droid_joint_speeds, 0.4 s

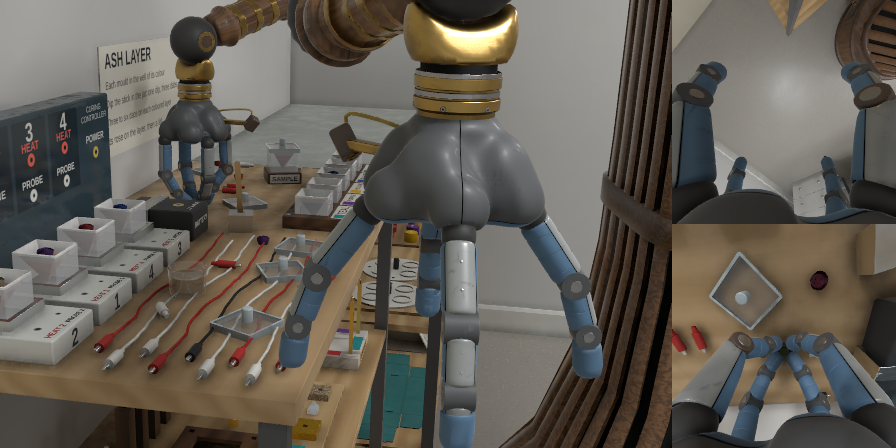R joints 45 65 -107 83 65 -71 15, 690 -244 23, 0 0 -100, 85 53 0, 16, tips 0 -17 178, 18 0 179, 0 18 178, -17 0 178. L joints -5 51 96 114 -51 -100 -18, 336 654 139, 0 0 -100, 0 -100 0, 195, tips 0 110 179, 110 0 179, 0 -110 179, -110 0 179. Torso joints 481. Camera 407 1224 399, 2 -96 -27, -100 -2 3

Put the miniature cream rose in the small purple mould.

[0.21, 0.03, -0.06, 0.28, -0.05, -0.07, 0.07, 1.00, 0.000, 0.000, 0.000, 0.000, 0.000, 0.000, 0.000, 0.000, 0.000, 0.000, 0.000, 0.000, 0.00, 0.00, 0.00, 0.00, 0.00, 0.00, 0.00, 0.00, 0.000, 0.000, 0.000, 0.000, 0.000, 0.000, 0.000, 0.000, 0.000, 0.000, 0.000, 0.000, 0.000]
